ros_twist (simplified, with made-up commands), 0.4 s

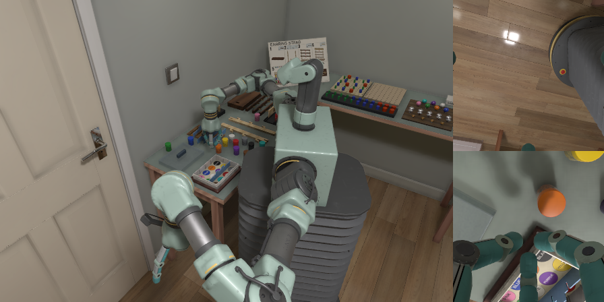R 402 -361 76, -1 1 -100, -92 39 1, 14, tips 0 -15 147, 13 8 147, -13 7 147. L 307 402 266, 0 0 -100, 35 -94 0, 142, tips 0 82 147, 71 -41 147, -71 -41 147. Base. Camera 107 862 966, 15 -79 -60, -99 -17 -2

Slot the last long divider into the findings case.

right_twist: {linear: {x: 0.077, y: -0.238, z: 0.000}, angular: {x: 0.00, y: 0.00, z: 0.03}}
right_gripper: {position: 0.014}
right_thumb: {thumb_x: 0.000, thumb_y: 0.000, thumb_z: 0.000}
right_index: {index_x: 0.000, index_y: 0.000, index_z: 0.000}
right_middle: {middle_x: 0.000, middle_y: 0.000, middle_z: 0.000}
left_twist: {linear: {x: 0.000, y: 0.000, z: 0.000}, angular: {x: 0.00, y: 0.00, z: 0.00}}
left_gripper: {position: 0.142}
left_thumb: {thumb_x: 0.000, thumb_y: 0.000, thumb_z: 0.000}
left_index: {index_x: 0.000, index_y: 0.000, index_z: 0.000}
left_middle: {middle_x: 0.000, middle_y: 0.000, middle_z: 0.000}
cmd_vel: {linear: {x: 0.000, y: 0.000}, angular: {z: 0.000}}
